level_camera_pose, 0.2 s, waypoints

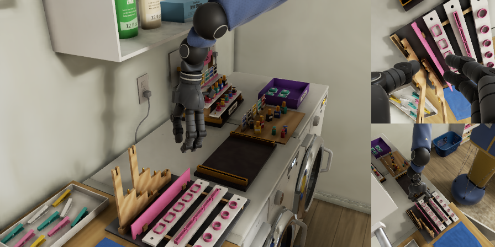R -22 518 891, -13 99 -11, 47 -3 -88, 40, tips 0 -33 177, 15 29 178, -15 29 178. Camera 720, -2 46 89, 100 4 0
R494630473487599489547497412040t500500500i500500500m500500500

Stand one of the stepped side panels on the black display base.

R488635474486598487558497419035t500505499i500496499m500496499
